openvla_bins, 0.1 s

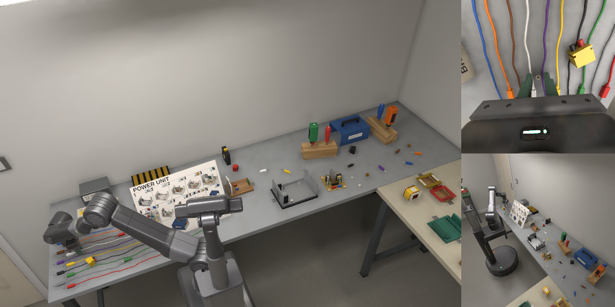R -713 460 1726, 8 73 67, 38 60 -70, 24. Base. Camera 1470, -8 -74 -67

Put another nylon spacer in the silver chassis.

128 129 129 128 128 128 55 128 128 128
